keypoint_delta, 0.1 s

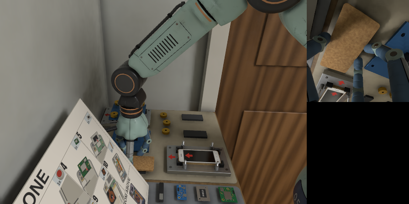R -50 492 533, 0 100 0, 4 0 100, 49, tips 0 -58 146, 17 11 148, -17 11 147. Base. Camera 519, 1 50 86, 100 -2 0

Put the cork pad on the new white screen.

R518468503501500514500500485t500507500i500496499m500496499 B500500500
